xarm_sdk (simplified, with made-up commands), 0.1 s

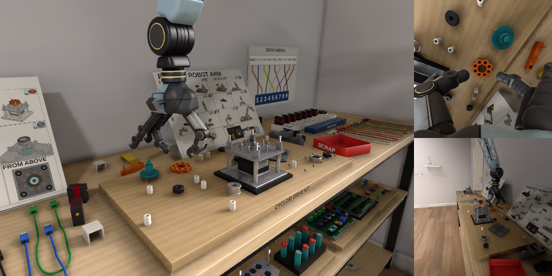R 631 448 73, -1 -1 -100, 88 48 -1, 56, tips 0 -41 164, 30 124 157, 0 39 166, -30 124 157. Camera 73 726 293, 80 -53 -29, -55 -83 -1
arm.set_servo_cartesian([631.1, 447.9, 73.2, -179.2, 0.2, 118.7])
arm.set_gripper_position(311)
arm.move_thumb(0.0, -40.5, 163.7)
arm.move_index(30.3, 124.1, 157.4)
arm.move_middle(0.0, 38.5, 166.0)
arm.move_ring(-30.3, 124.3, 157.1)

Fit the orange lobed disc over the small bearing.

arm.set_servo_cartesian([631.3, 448.3, 66.0, -179.7, 0.2, 118.7])
arm.set_gripper_position(310)
arm.move_thumb(0.0, -40.7, 163.6)
arm.move_index(30.3, 124.3, 157.1)
arm.move_middle(0.0, 38.9, 165.9)
arm.move_ring(-30.3, 124.2, 157.4)
